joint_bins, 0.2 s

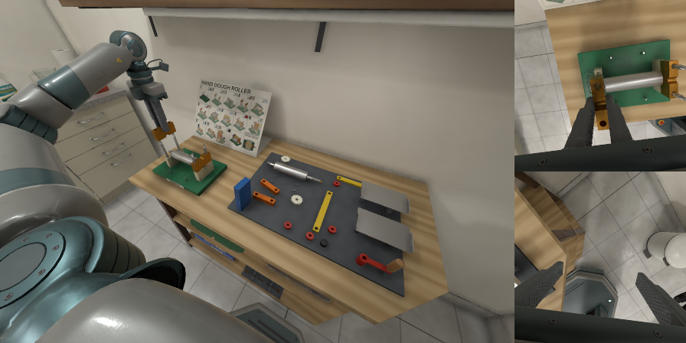R joints 73 80 -50 127 -78 110 -88, 405 -444 185, 0 0 -100, -69 -72 0, 128. L joints 93 83 -74 90 -90 110 7, 471 656 200, 0 0 -100, 0 -100 0, 20. Torso joints 617. Base. Head 29 44. Camera 125 41 546, 63 35 -70, 49 -87 0

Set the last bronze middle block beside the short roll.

128 128 128 128 128 128 128 255 125 129 127 129 128 124 128 0 128 128 128 128 128 128
